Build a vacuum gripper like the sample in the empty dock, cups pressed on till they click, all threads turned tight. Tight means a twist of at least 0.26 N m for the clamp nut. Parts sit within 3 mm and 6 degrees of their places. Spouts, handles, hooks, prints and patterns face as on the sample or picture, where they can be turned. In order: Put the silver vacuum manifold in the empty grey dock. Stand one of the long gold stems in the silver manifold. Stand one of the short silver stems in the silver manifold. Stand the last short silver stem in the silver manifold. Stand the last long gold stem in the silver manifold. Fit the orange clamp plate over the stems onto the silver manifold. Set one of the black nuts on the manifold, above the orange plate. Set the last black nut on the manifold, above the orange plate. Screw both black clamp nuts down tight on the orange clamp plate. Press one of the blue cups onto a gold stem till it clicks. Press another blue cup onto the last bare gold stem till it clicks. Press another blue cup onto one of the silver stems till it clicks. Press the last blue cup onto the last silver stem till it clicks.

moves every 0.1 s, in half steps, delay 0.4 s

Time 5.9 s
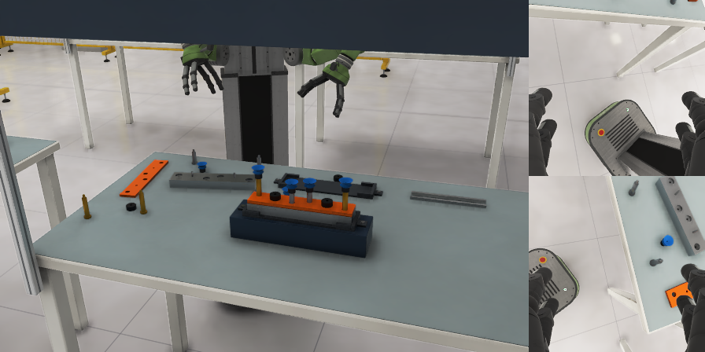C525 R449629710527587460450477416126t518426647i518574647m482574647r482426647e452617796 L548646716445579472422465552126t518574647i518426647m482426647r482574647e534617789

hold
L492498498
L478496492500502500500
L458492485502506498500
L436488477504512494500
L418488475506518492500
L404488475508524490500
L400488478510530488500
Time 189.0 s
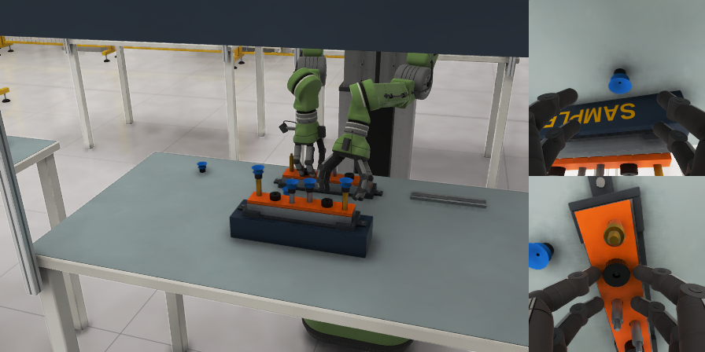C525 R534666621507600496548500588030t518478647i518524647m482522647r482479647e541613700 L550660572474588461583500444080t518548646i518452647m482452646r482548647e613613658

Ri500500499m500495500r500505500
Rm500495500r500505500
Rm500495500r500505500
Rm500495500r500505500
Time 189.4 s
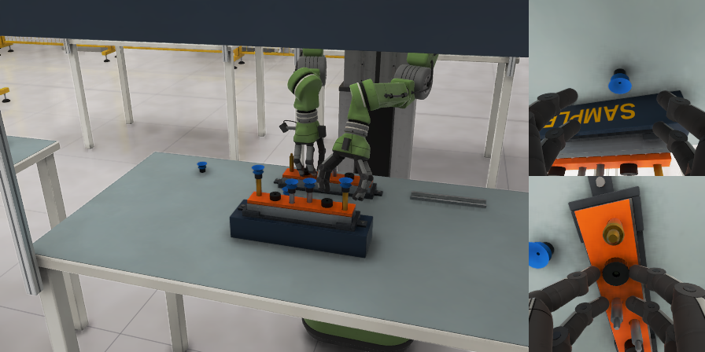C525 R534666621507600496548500588028t518476647i518520648m482516647r482484647e541613700 L550660573474588461583500444080t518548646i518452647m482452646r482548647e613613658

Rm500495500r500505500
Rm500495500r500505500
Rt500507498i500491497m500492496r500508496
Rt500520493i500473489m500476486r500524486
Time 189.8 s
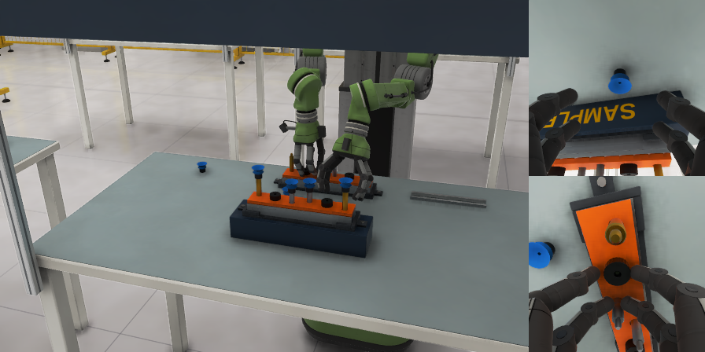C525 R534666621507600496548500588030t518476647i518521647m482511647r482490647e541613699 L550660572474588461583500444080t518548646i518452647m482452646r482548647e613613658

Rt500530486i500459477m500463472r500537472
Rt500529484i500456472m500460468r500540468
Rt500530484i500455471m500460469r500540468
Rt500529484r500540469
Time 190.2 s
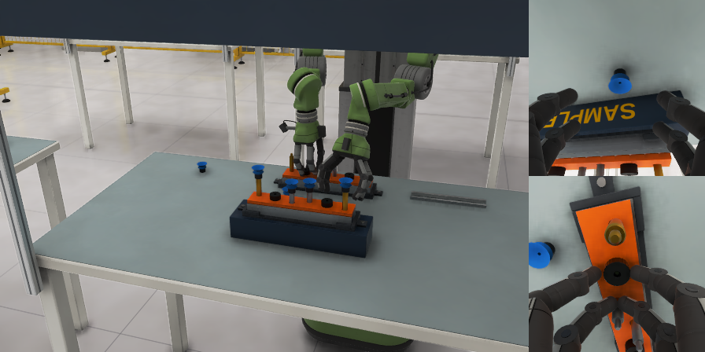C525 R534666621507600496548500588024t518480646i518520646m482507646r482494646e541613699 L550660573474588461583500444080t518548646i518452647m482452646r482548647e613613658

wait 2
Rm500496497r500503497
Rm500512502r500488502
Rm500513502r500488502
Rm500514503r500486503
Rm500515502r500486502
Rm500514501r500486501
Rm500514501r500486501
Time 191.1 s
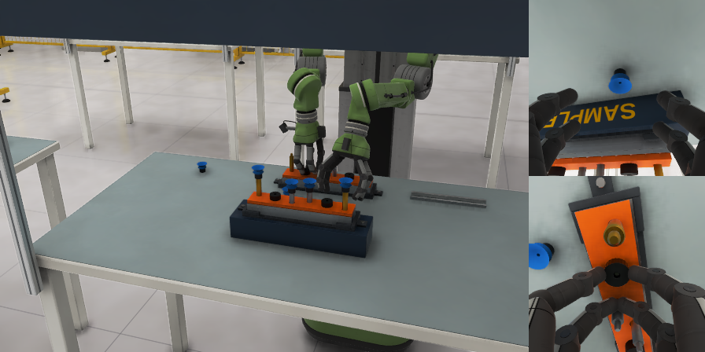C525 R534666621507600496548500588020t518483645i518518646m482507645r482493645e541613699 L550660573474588461583500444080t518548646i518452647m482452646r482548647e613613658

Rm500514500r500486500
hold
hold
hold
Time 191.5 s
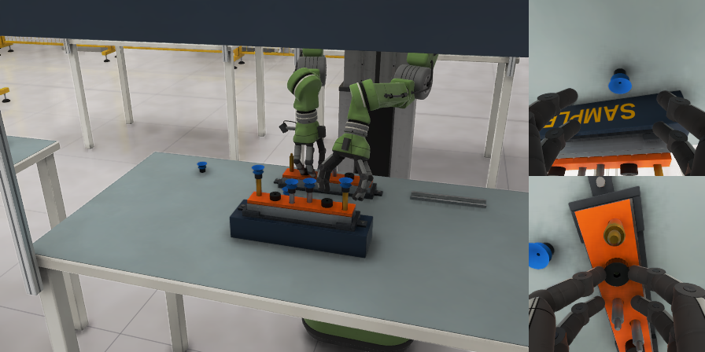C525 R534666621508600496548500588020t519483645i518518646m482525648r482476648e541613699 L550660573474588461583500444080t518548646i518452647m482452646r482548647e613613658

hold
R500496500500514500500
R499496498500526500500
R498496496500532500500
